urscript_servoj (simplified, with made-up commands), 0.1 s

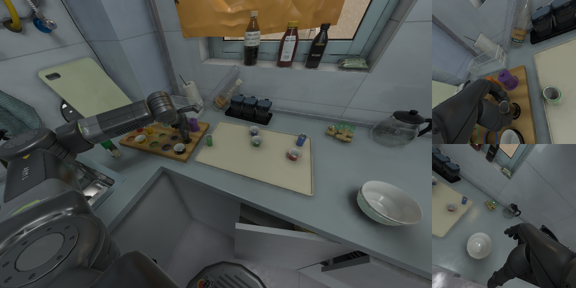R joints 114 63 -67 121 83 -98 56, 444 -255 1054, 0 0 -100, 100 0 0, 96, tips 15 -12 123, 21 106 124, 4 106 125, -13 107 122, -28 104 102. L joints 83 83 -72 116 55 -79 71, 474 445 867, 0 -1 -100, -82 -58 0, 24, tips 15 -26 125, 24 -65 126, 6 -65 125, -10 -43 56, -22 -41 51. Torso joints 187. Base. Head 32 37. Camera 145 46 1273, 58 42 -70, 52 -85 -8
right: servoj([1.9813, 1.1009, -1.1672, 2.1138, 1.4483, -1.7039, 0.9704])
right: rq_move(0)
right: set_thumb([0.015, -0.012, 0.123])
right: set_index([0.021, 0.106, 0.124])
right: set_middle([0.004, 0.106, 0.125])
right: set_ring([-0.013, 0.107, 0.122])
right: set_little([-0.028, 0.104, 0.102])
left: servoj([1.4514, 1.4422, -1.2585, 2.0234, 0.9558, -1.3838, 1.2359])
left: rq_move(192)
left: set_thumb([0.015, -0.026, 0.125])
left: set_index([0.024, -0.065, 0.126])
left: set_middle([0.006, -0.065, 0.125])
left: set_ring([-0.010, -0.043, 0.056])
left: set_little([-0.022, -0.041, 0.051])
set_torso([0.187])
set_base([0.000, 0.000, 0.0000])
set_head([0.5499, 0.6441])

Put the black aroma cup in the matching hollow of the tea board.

left: servoj([1.4381, 1.4425, -1.2653, 2.0235, 0.9438, -1.3691, 1.2446])
left: rq_move(230)
left: set_thumb([0.016, -0.036, 0.123])
left: set_index([0.023, -0.060, 0.125])
left: set_middle([0.006, -0.061, 0.124])
left: set_little([-0.021, -0.041, 0.052])
set_base([0.000, 0.000, -0.0005])
